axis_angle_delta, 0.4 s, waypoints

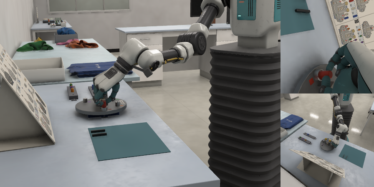R 702 -190 49, -1 -40 -92, 100 -1 -1, 3, tips 18 33 106, 18 59 108, 7 45 65, -10 42 57, -22 42 52. Base. Camera 1465 806 407, -67 -70 -25, -72 69 -2

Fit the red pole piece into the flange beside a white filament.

position: 0.0 0.0 -0.2; gripper: 0.0; thumb: 0.0 0.2 -0.1; index: 0.0 -0.3 -0.1; middle: 0.0 0.0 0.0; ring: 0.0 0.0 0.0; little: 0.0 0.0 0.0
base: 0.0 0.0 0.0
